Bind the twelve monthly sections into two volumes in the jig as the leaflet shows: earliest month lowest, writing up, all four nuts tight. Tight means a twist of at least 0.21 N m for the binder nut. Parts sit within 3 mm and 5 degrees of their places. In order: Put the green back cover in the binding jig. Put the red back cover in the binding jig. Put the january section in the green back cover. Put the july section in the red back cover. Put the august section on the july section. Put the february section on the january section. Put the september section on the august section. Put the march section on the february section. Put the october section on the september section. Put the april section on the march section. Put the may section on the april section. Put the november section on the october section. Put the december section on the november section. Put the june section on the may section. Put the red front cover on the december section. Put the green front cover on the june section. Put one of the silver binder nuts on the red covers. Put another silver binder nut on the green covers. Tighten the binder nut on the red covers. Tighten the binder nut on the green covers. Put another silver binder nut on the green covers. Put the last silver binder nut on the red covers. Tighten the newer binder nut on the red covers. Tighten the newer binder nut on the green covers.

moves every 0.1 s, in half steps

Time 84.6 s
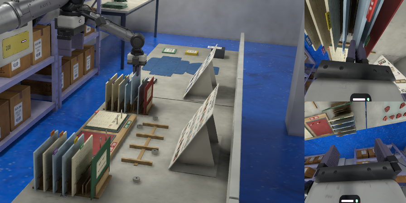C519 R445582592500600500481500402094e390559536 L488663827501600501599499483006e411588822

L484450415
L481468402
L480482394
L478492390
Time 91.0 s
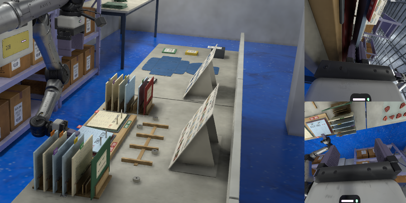C519 R445582591500600500481500402094e390559535 L433701700598510482510401498006e394656780

L500512500500500500507
L500504500500500500500
hold
hold
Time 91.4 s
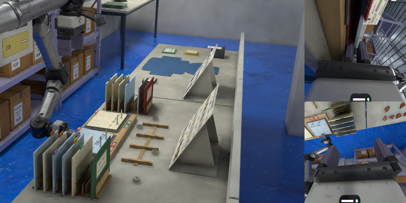C519 R445582591500600500481500402094e390559535 L433702700598510481510401498013e394656779

hold
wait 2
L494500502
L488498503
L476496504
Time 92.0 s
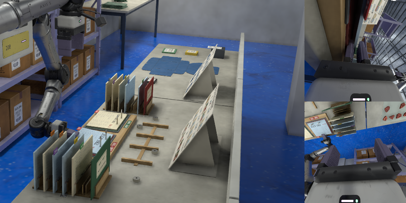C519 R445582591500600500481500402094e390559535 L431702700598510481510401498013e393656779

L465492507
L461480507500502502500
L468468504500504504512
L488462497501508510500
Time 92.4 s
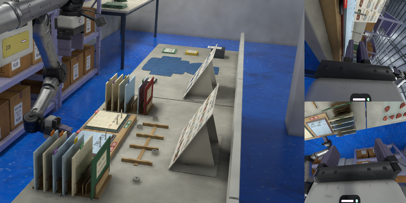C519 R445582591500600500481500402094e390559535 L424697701597513479513401498013e390655783

L511462489501514514500
L533468482500518520500e544472527
L546474477502522526500
L552476474502524528500
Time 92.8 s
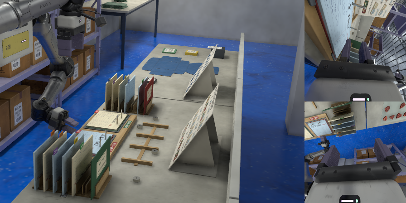C519 R445582591500600500481500402094e390559535 L431690697590529466528404494025e398650788

L552476474500524528500
L552476474498524528500
L552476474496524530500
L552476474496524530500e568454509
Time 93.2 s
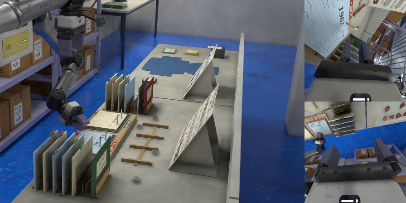C519 R445582591500600500481500402094e390559535 L443685692574546451547412489025e409642792

L552476474496522530500e570452505
L548476472496520530500e568454499
L538474469498518532500
L523470462502512532500
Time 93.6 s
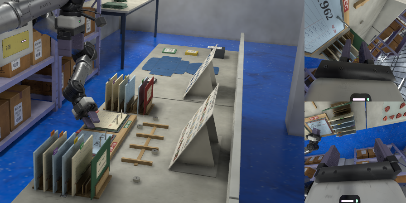C519 R445582592500600500481500402094e390559535 L452680686555559440563424484025e424632792

L508466450506506531500
L491464439510502533500
L479462434514500533500
L471460432518500533500
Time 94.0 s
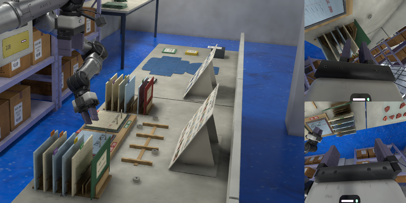C519 R445582591500600500481500402094e390559535 L450672673538574445579443478025e438629781

L469460429520500534500
L469458429520500534500e560484400
L469458429518498531500e554480396
L465464431520496530500e542486391
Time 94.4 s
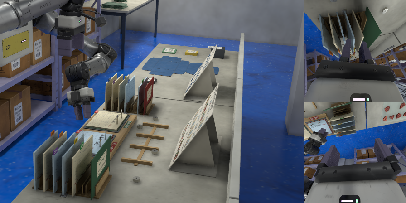C519 R445582592500600500481500402094e390559535 L444663657519588456590466473025e451626760

L457470431522496526500
L445478430526492522500
L437486431529488516500
L429494432531488512500
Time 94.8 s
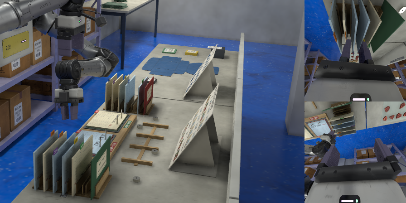C519 R445582591500600500481500402094e390559536 L432659642508597475596486474025e455626734

L427498434531486510500
L430504439529488510500
L438514447525490510500
L453532462519492507500
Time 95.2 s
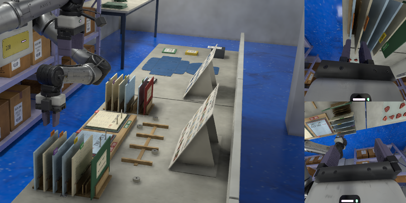C519 R445582591500600500481500402094e390559535 L418661630501600496598498481025e449627708

L470548476512496503500
L487558489506498502500
L496562496
L500556500
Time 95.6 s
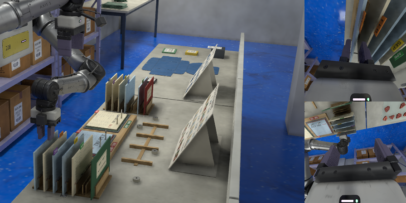C519 R445582592500600500481500402094e390559535 L415673627499600500598501483025e444632704

L500548502
L500532500
L500520500
hold
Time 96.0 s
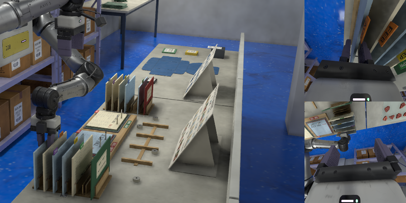C519 R445582591500600500481500402094e390559536 L415680627500600500598501482025e442635705

hold
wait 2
L500500500500500500475
hold
hold
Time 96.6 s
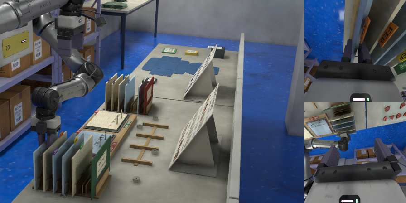C519 R445582591500600500481500402094e390559535 L415680627500600500598500482015e442635705

hold
hold
L500500500
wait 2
L500490500
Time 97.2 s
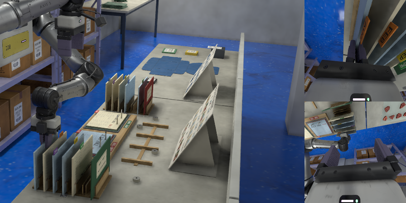C519 R445582591500600500481500402094e390559535 L415680627500600500598500482006e442635705

L500476500
L502456506
L503440514
L508430533e531470516
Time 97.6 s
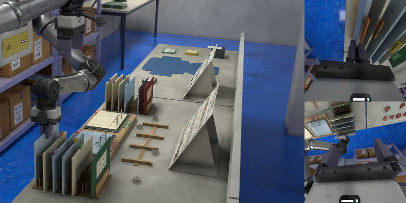C519 R445582591500600500481500402094e390559535 L415671629500600500598500482006e444632705

L510426549e550448528
L515436569e561434545
L518450586e557440563
L519472598502500500500e542464581
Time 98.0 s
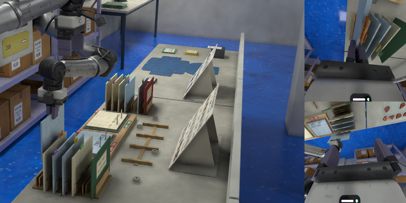C519 R445582591500600500481500402094e390559535 L418657645500600499598500482006e455620715

L520488604e529484596
L520496608
L522500610502500500500
L526502606502500498500
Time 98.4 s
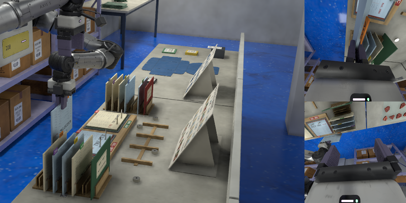C519 R445582591500600500481500402094e390559535 L422656668500600500598500482006e460618737

L531502601502500494500
L542500583499502488500
L553500562495504482500
L569500543492506473500
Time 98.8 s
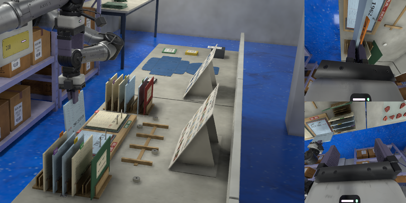C519 R445582592500600500481500402094e390559535 L432656685511599498597489480006e459613759

L580502530490506467500
L587504523489508465500
L587506521487508465500
L589508523487508463500
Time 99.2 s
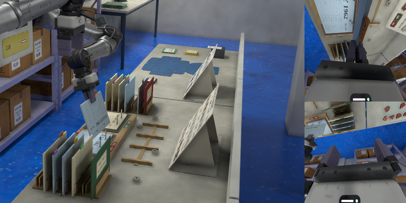C519 R445582591500600500481500402094e390559535 L448657689533594490591466477006e456608773

L591512523487508463500
L593514523487508465500
L592516525485508465500
L586518525485508465500
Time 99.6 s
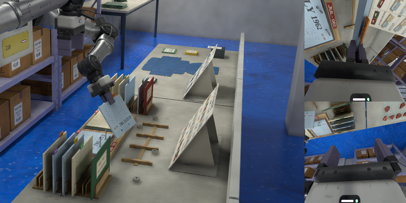C519 R445582591500600500481500402094e390559535 L470661696558578477575438477006e450606785

L575520522487506465500
L543522517488504467500
L505526514488500469500
L461528509490496471500
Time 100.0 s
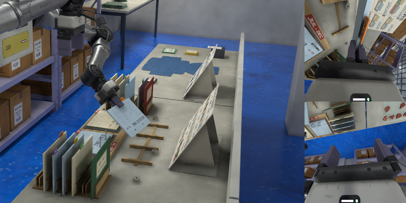C519 R445582592500600500481500402094e390559535 L476665700574560470558420481006e443611791

L429530505492492473500
L412532501492490473500
L408534501494488471500e461574479
L404534501494488471500e458576471
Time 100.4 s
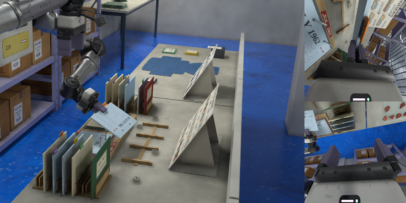C519 R445582592500600500481500402094e390559535 L458672700587543474541410489006e435625789

L406534499492488469500e452578468
L406538501492488469500e447578464
L412538499494488471500e447572462
L430538499496490474500e444562468
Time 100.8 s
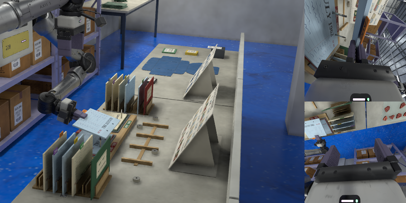C519 R445582591500600500481500402094e390559535 L438680699596522481522402496006e424642781

L450536498496494478500e441550482
L470532500497498484500e455534489
L486528501499498490500
L498518500
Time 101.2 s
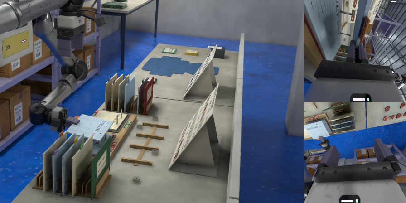C519 R445582592500600500481500402094e390559535 L433687699598511483511401498006e415650778

L502510500500500496500e486506501
L500504500
L500502502
hold
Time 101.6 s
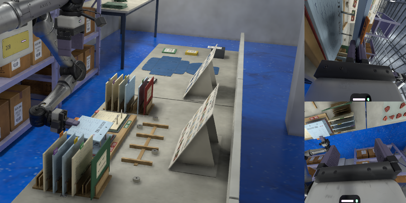C519 R445582591500600500481500402094e390559535 L433688699598510483510401498006e413650778

L502500500
hold
hold
hold
L498500500498500500500
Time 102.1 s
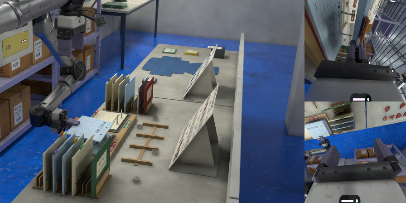C519 R445582591500600500481500402094e390559535 L433688699598510483510401498006e413650778

L496502502498502500500
L498508502
L500514502
L500516498
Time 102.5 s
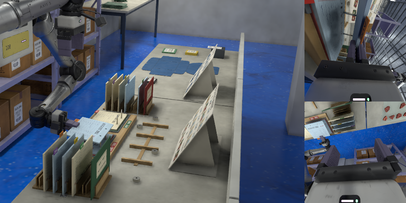C519 R445582592500600500481500402094e390559535 L432690700598510482510401498006e412651778

L500516498
L500516500
L500514502
L500514500
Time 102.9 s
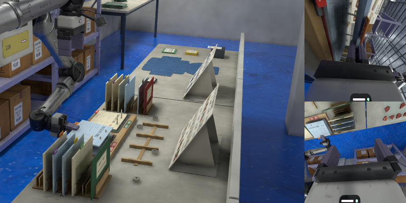C519 R445582591500600500481500402094e390559535 L432694700598510482510401498006e411652777

L500514498
L500510498
hold
hold
hold
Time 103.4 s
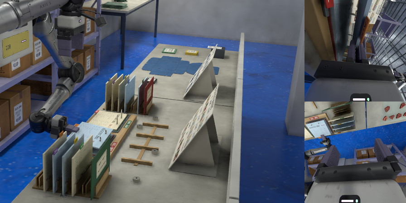C519 R445582591500600500481500402094e390559535 L432696699598510482510401498006e411652776

L500508502
L500520502
L500524500
L500522500500500500510
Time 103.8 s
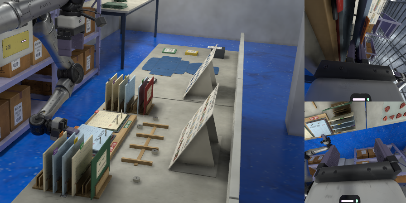C519 R445582591500600500481500402094e390559535 L432699699598510482510401499006e410653775

L500514500500500500507
hold
hold
hold
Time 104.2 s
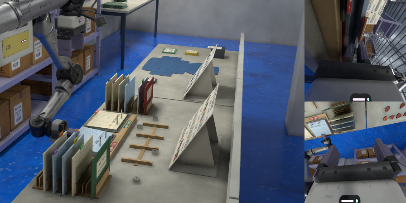C519 R445582591500600500481500402094e390559535 L432701700598510482510401499013e410654774

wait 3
L496500502
L488498503
L474496504e494502500
L465492505
